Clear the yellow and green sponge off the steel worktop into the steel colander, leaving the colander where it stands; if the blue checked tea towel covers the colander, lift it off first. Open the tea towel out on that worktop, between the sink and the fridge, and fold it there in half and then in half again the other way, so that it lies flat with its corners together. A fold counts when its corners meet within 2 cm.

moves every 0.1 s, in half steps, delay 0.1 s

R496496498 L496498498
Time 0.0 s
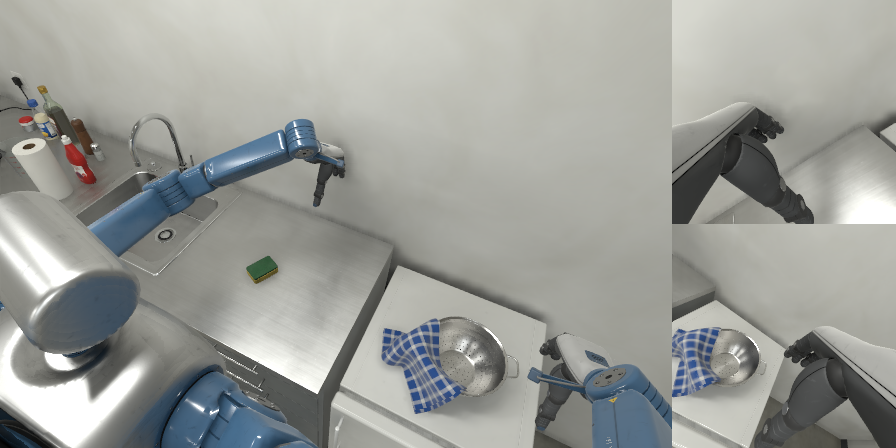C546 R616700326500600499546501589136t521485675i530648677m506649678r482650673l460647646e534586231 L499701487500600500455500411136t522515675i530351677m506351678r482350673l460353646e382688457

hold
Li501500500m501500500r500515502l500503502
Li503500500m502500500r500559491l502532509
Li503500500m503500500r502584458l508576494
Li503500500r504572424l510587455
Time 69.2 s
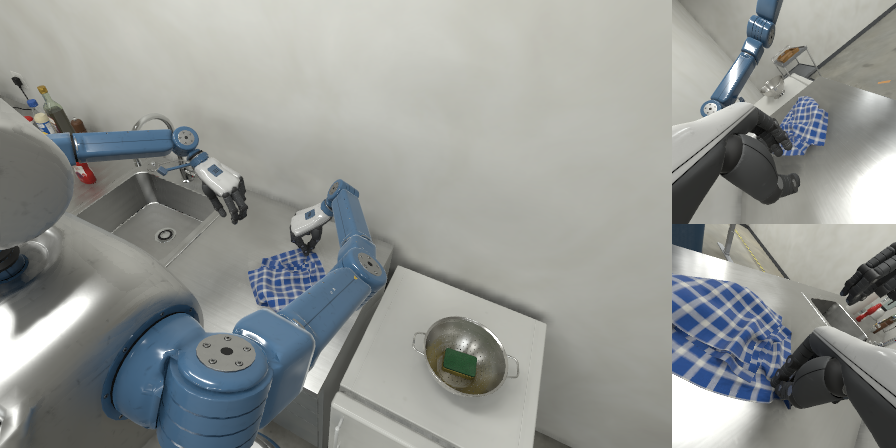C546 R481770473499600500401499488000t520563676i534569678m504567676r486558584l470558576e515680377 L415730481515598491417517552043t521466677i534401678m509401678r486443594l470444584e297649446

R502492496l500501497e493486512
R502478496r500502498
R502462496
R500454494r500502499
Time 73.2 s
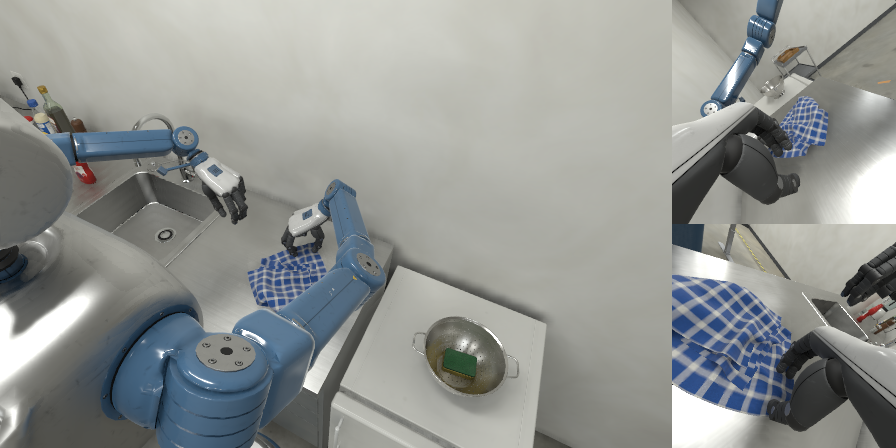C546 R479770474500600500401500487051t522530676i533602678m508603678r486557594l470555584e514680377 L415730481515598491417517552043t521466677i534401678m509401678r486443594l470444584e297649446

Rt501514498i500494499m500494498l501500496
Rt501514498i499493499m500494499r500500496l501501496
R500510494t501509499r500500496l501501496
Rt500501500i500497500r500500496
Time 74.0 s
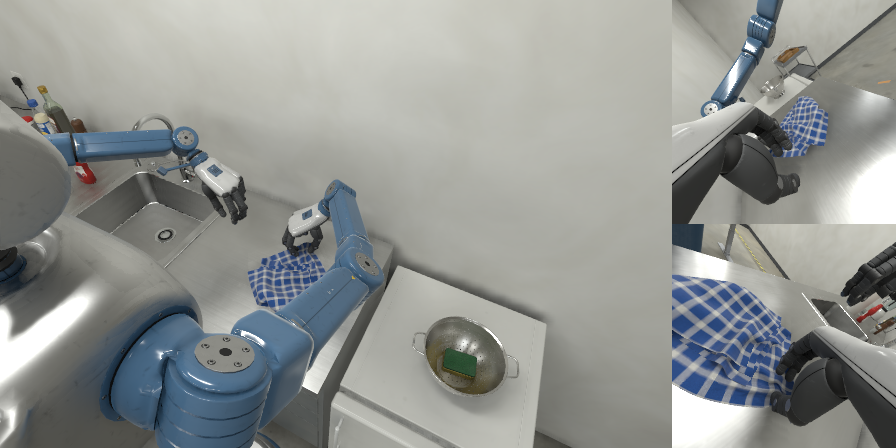C546 R479771474499600500401499487031t522544675i534596677m508596677r486558585l470558577e514680377 L415730481515598491417517552043t521466677i534401678m509401678r486443594l470444584e297649446

Rt502525492i498484496m500486495r499502498l500500499
Rt502524492i498484496m500487496r499502498l500501498
Rt501517494i499488497m500490497r500501497
Ri499492499m500494499r500501497l500501498
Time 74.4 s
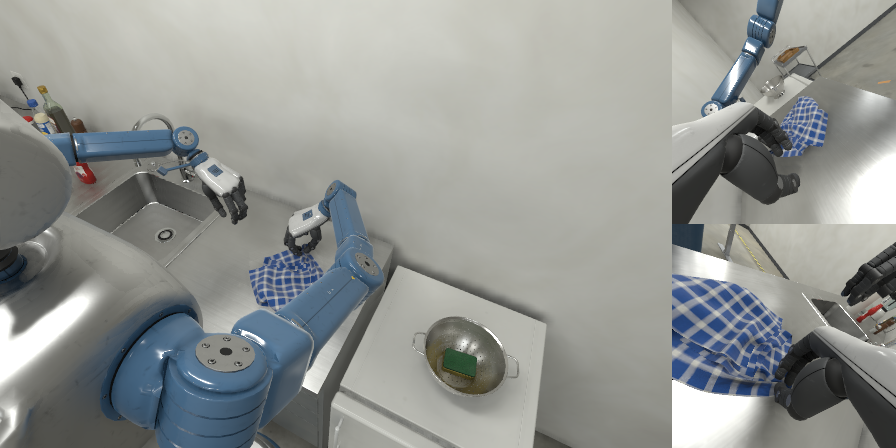C546 R479771473499600500401499488000t524563669i532584674m508583673r486560582l469558575e513680377 L415730481515598491417517552043t521466677i534401678m509401678r486443594l470444584e297649446

Rt501509498m500494499r500501498
Rt501511497i499491498m500493499
Rt501513496i499489497m499492498
R502498494t501514495i499488497m499490497e493490512
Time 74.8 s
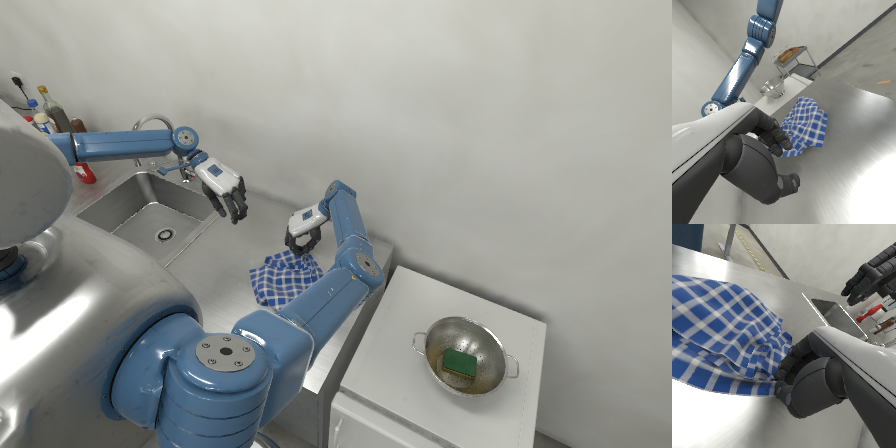C546 R479771474499600500401499488000t524564670i532582676m509581674r486561580l469559573e514680377 L415730481515598491417517552043t521466677i534401678m509401678r486443594l470444584e297649446

R502486494i499487496
R504468494t501516494i498487496m500490496
R504456494t501517493i498487496m500491496
R502450496
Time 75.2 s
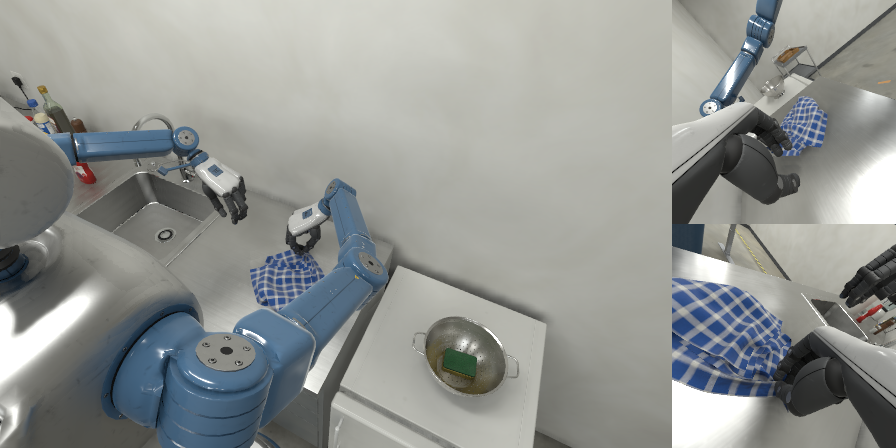C546 R479768473499600500401499487000t524563671i533580676m508578674r486561580l469559573e517679376 L415731481515598490417517552043t521466677i534401678m509401678r486443594l470444584e297649446

R500450494t501518492i498486495m500491496r500501499
R504446492498504502500t501519492m500490496
R508440490498512506500i497486495
R513432487500520508500m499490496e543490476
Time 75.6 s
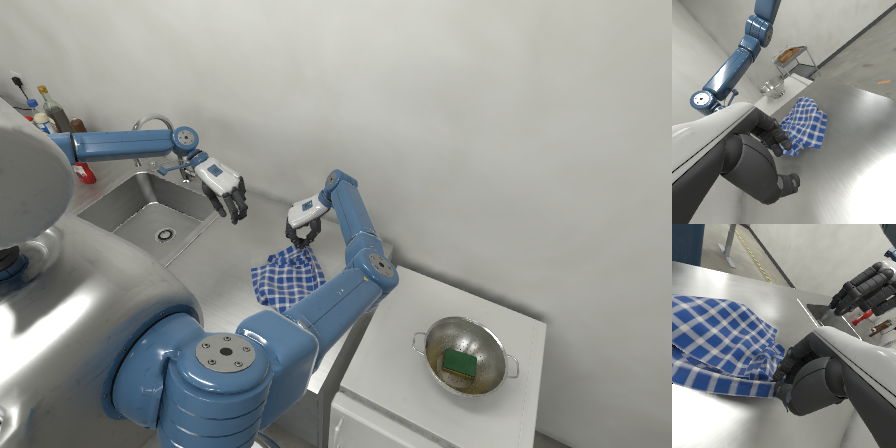C546 R479758473499600500401499488000t524563672i534579677m509577675r486561580l469559573e522677374 L415730481515598491417517552043t521466677i534401678m509401678r486443594l470444584e297649446

R517428483500522510500t501520492i497485495
R517430481500522510500
R511446483498518508500t501521491m499490495
R506466490498510506500t501522490i497485494m499489495
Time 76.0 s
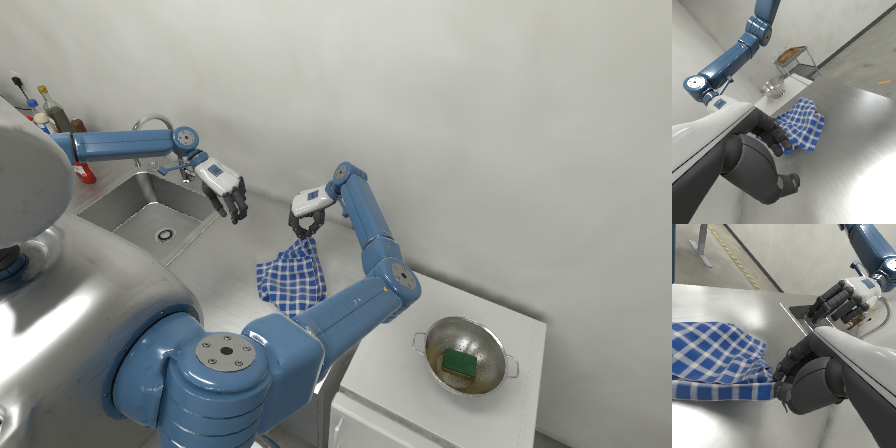C546 R482743470494600501400494504000t524563673i534579677m509576675r486561580l469559573e534676366 L415730481515598490417517552043t521466677i534401678m509401678r486443594l470444584e297649446

R502484496
Rt502519492i496485494
hold
hold
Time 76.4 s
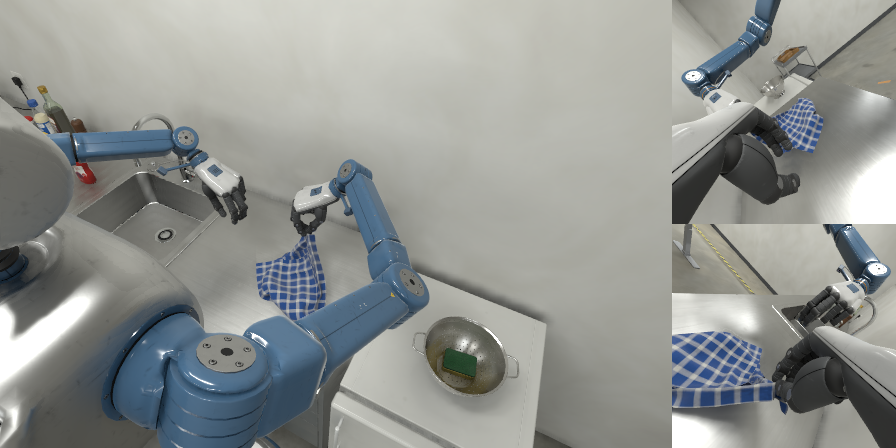C546 R482739470492600501401492508000t523566672i534578677m508572674r486561580l469559573e536676364 L415730481515598490417517552043t521466677i534401678m509401678r486443594l470444584e297649446

Rt502519491i496484494m500492496
hold
hold
hold
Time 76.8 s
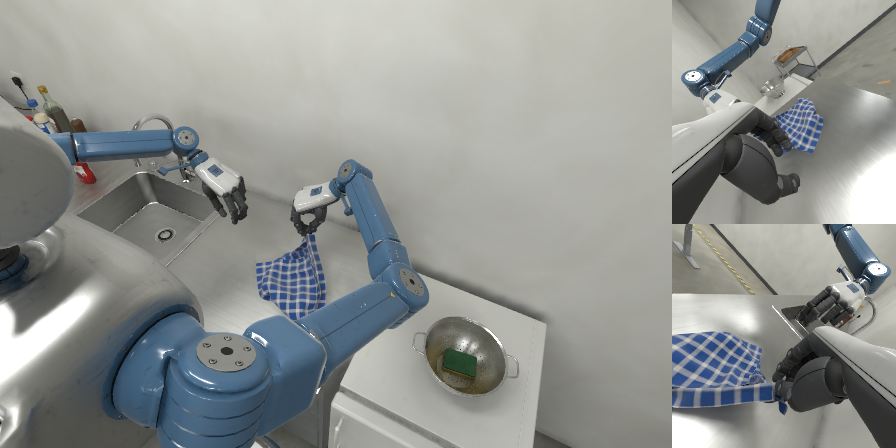C546 R483739469492600500401492508000t523567672i533578678m508572674r486561580l469559573e536676364 L415730481515598491417517552043t521466677i534401678m509401678r486443594l470444584e297649446

Rt502519491i497483493m499491496
hold
hold
Ri496485494
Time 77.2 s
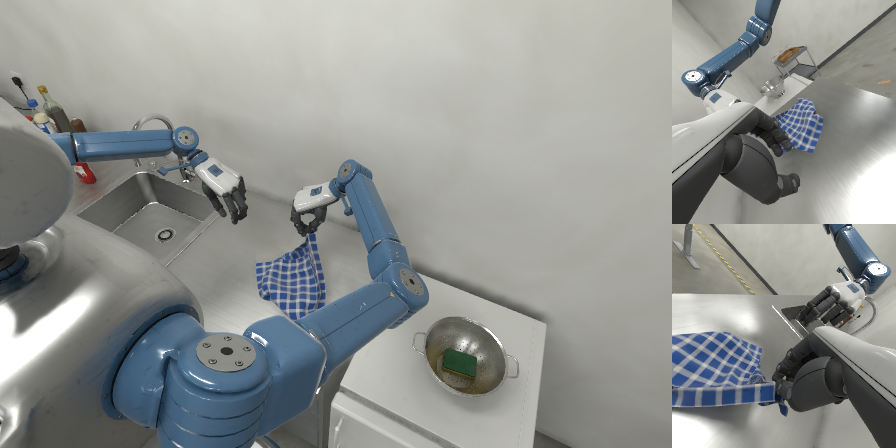C546 R483739470492600500401492508000t523568672i534577678m508572674r486561580l469559573e536676364 L415730481515598490417517552043t521466677i534401678m509401678r486443594l470444584e297649446

hold
Rt498488505i499500501m501506504r500496510l501497509
Rt498491505i500496500m501502503r500496514l501496512
Rt498493504m501501503
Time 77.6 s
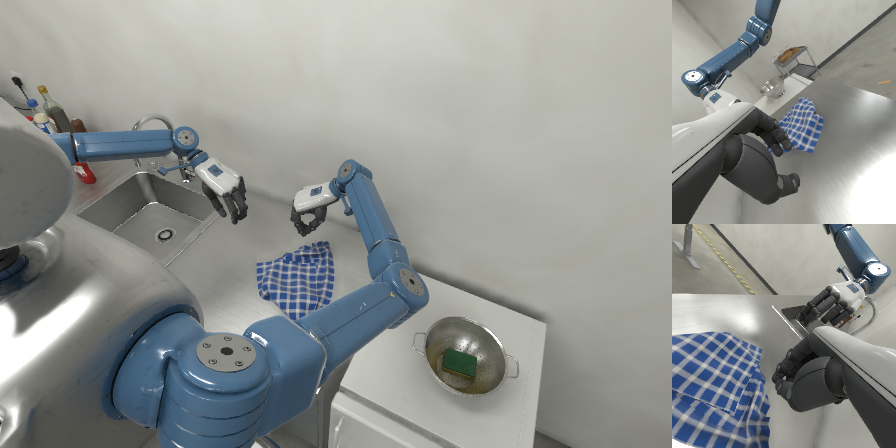C546 R483739470492600500401492508000t523565673i534578679m508573676r486558585l469557577e536676364 L415730481515598491417517552043t521466677i534401678m509401678r486443594l470444584e297649446

Rt500505498i499493497m500497498r500500504l501500503
Rt502522491i497488495m499490494r500501497l501501497
R502502498i497490496m499491495r500500497l501500497
R504512502500498500500t501503497i500503499m500504499r500500499l500500499
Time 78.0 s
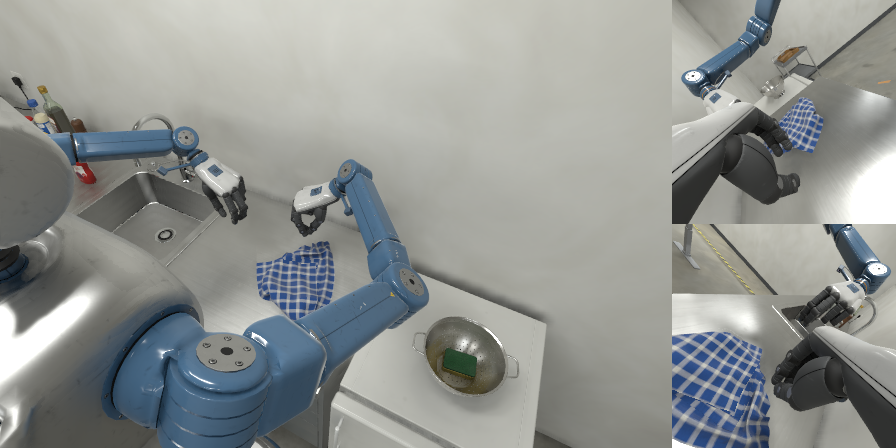C546 R483739470492600500401492508000t522561675i534573677m508573676r486558592l470556583e536676364 L415730481515598491417517552043t521466677i534401678m509401678r486443594l470444584e297649446

R506522504500494498500t500481501i501522502m501522502r500500503l500500502
R508526506500494496500t500474502i503525501m501530503
R508526508502494496500t499471503i499517500m500521502r500500503l500500502
R508526508502494496500i499511499m500511500
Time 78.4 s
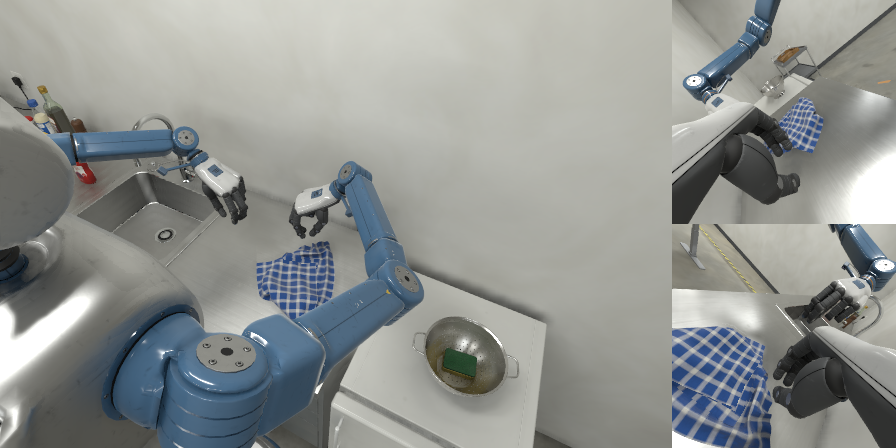C546 R484745471493600500400493505031t522543676i535594679m509597679r486558593l470556583e532676367 L415730481515598491417517552043t521466677i534401678m509401678r486443594l470444584e297649446

R508526506502492496500t500492500
R510526506500492496500
R508526506500494496500l501500501
R506526506502494496500
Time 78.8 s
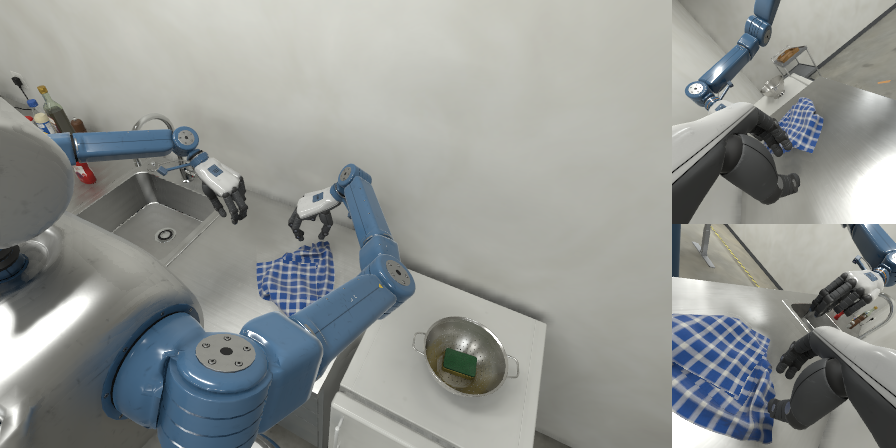C546 R486750473495600500400495499049t521531677i534601678m509602678r486557594l469556584e529676370 L415730481515598491417517552043t521466677i534401678m509401678r486443594l470444584e297649446

R508526506502494496500
R508524506500494496500
R508524506500494496500
R504526506502494496500
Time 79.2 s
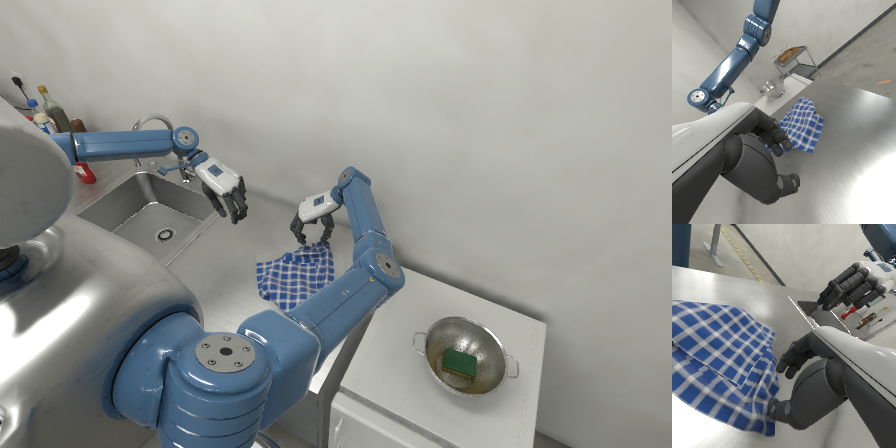C546 R487756475497600499400497495050t521531677i534602678m509603678r486557594l470556585e523675374 L415730481515598491417517552043t521466677i534401678m509401678r486443594l470444584e297649446

R504526502502494496500
R504524500
R504524498
R502524496
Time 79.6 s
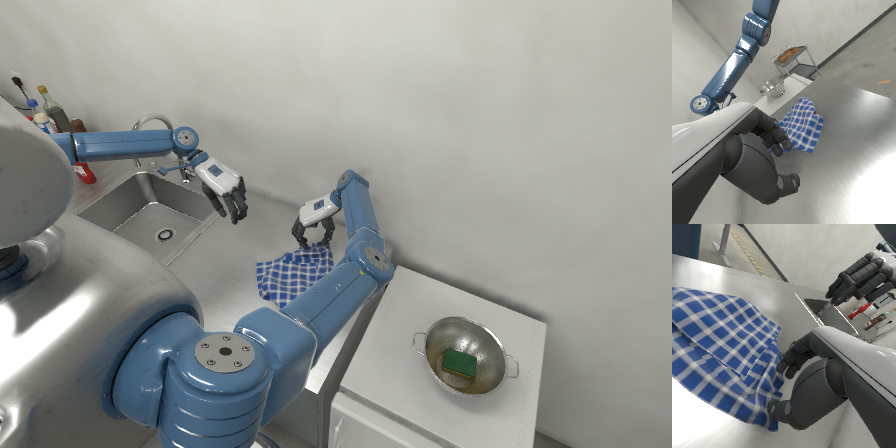C546 R489763477499600500400499491050t521531677i534602678m509603678r486557594l470556585e517675378 L415730481515598491417517552043t521466677i534401678m509401678r486443594l470444584e297649446

R500524494
R500522496
R500522496
R498522496
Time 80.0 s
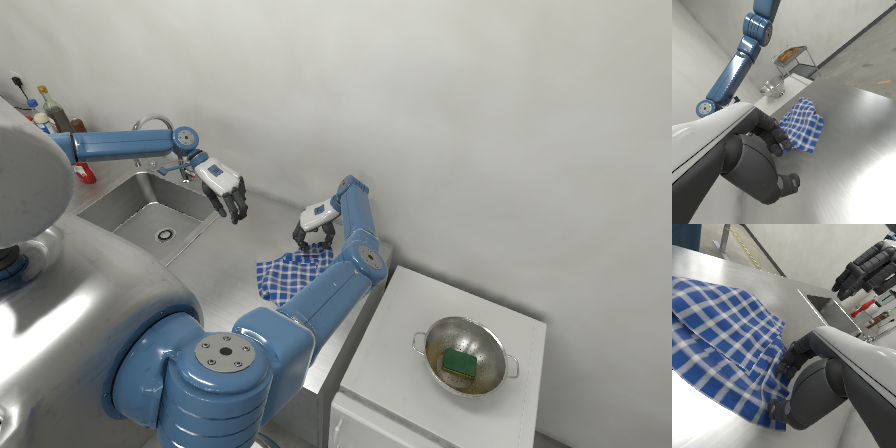C546 R489768477499600500400499491050t521531677i534602678m509603678r486557594l470556585e514676379 L415730481515598491417517552043t521466677i534401678m509401678r486443594l470444584e297649446

R500518494
R500514492
hold
hold
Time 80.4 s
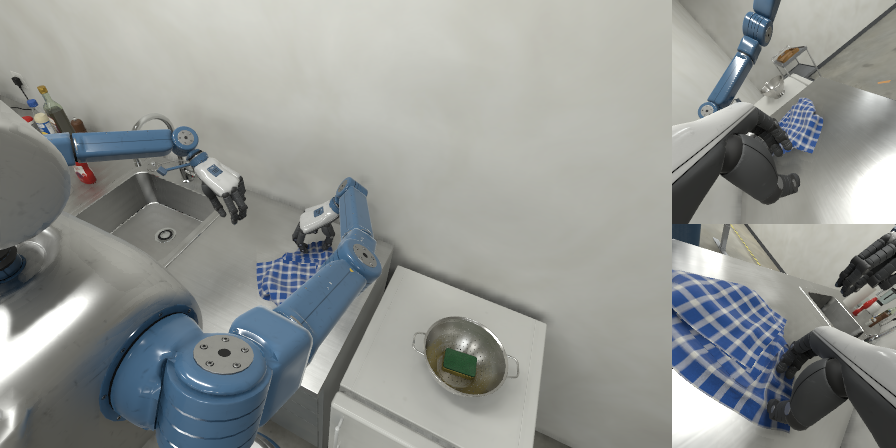C546 R488770477500600500400500491050t522531676i534602678m509602678r486557594l470556585e512676381 L415730481515598491417517552043t521466677i534401678m509401678r486443594l470444584e297649446

hold
Rt499504500i500496500m500496500
hold
Ri500496500
